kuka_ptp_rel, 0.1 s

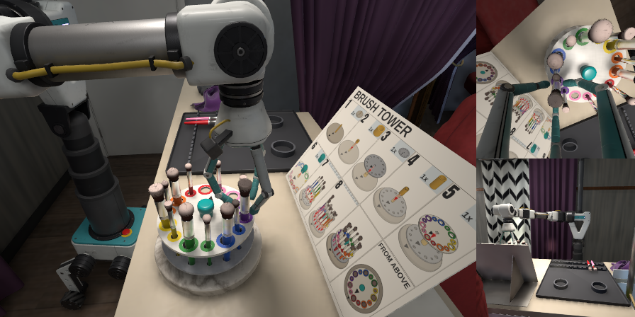R joints 101 58 -95 63 -85 90 61, 630 -443 133, 5 5 -100, -56 83 1, 30, tips 0 -21 198, 21 12 199, -17 10 198. Torso joints 336. Base. Camera 636 -796 466, -5 83 -56, 100 6 0

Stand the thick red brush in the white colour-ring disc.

PTP_REL {A1 1.72, A2 -0.56, A3 0.52, A4 -0.68, A5 -0.07, A6 2.20, A7 0.00}
GRIP(62.5)
SET_thumb({thumb_x 0.0, thumb_y -5.6, thumb_z 0.2})
SET_index({index_x 4.7, index_y 2.5, index_z 0.2})
SET_middle({middle_x -5.0, middle_y 2.8, middle_z 0.2})
